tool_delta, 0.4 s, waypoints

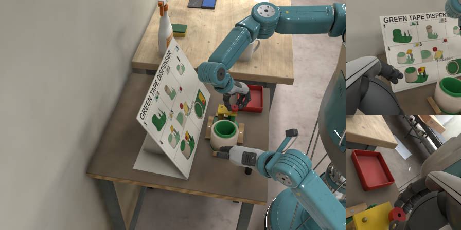R 193 876 873, 0 100 0, 94 0 34, 21, tips 15 28 124, 24 63 125, 7 64 124. L 176 812 614, 12 78 61, 98 0 -20, 96, tips 15 12 123, 21 -106 124, 4 -106 125. Base. Camera 989, -2 72 69, 100 3 0

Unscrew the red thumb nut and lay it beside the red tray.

R500500497500500500485t503516496i498490497m500494498 L500500500t500500500i500500500m500500500 B500500500
